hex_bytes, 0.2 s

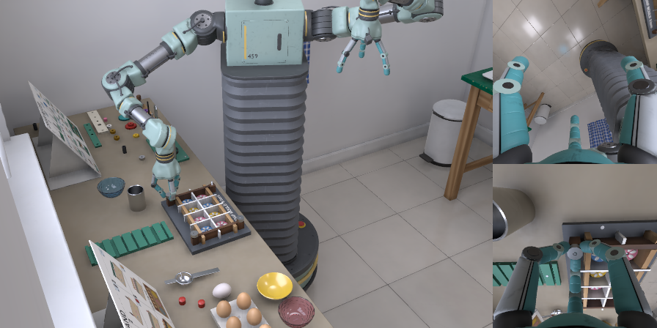R -278 1139 1482, 0 100 0, 100 0 -8, 19, tips 0 -17 146, 16 8 146, -15 10 146. L 358 694 1564, 0 100 0, -93 0 -37, 142, tips 0 82 147, 71 -41 147, -71 -41 147. Base. Camera 1200, 0 56 83, 100 1 0

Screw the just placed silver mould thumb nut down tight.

8008008007F97F5D7BF7E800800800800800800800800800800800800800800800000800800800800800800800800800800800800
